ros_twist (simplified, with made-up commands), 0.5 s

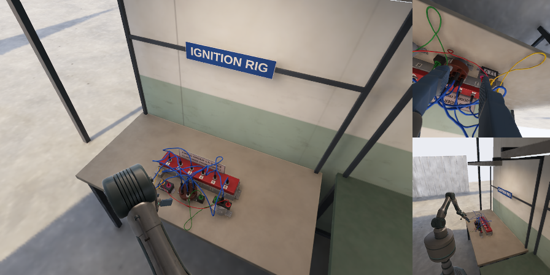R 577 279 149, 57 -17 -80, 28 96 0, 61. Base. Camera 14 11 1179, 70 4 -71, 7 -100 2

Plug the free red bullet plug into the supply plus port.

twist: {linear: {x: -0.087, y: -0.077, z: 0.112}, angular: {x: -0.14, y: -0.44, z: -0.22}}
gripper: {position: 0.076}
cmd_vel: {linear: {x: 0.000, y: 0.000}, angular: {z: 0.000}}
